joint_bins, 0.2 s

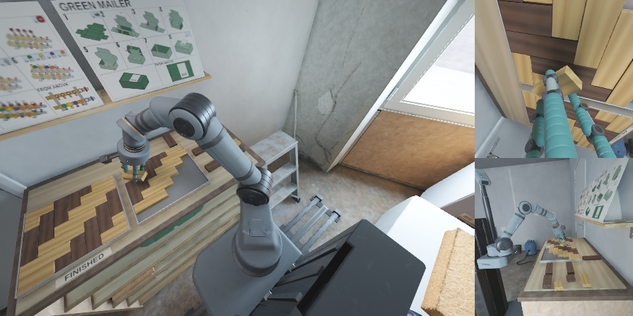R joints 38 -72 30 88 -1 40 61, 607 222 94, 33 33 -89, -61 -64 -46, 52. Torso joints 677. Base. Camera 1 120 659, 52 -41 -75, -62 -79 0

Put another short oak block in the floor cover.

140 112 119 144 147 125 89 84 128 128 128 128
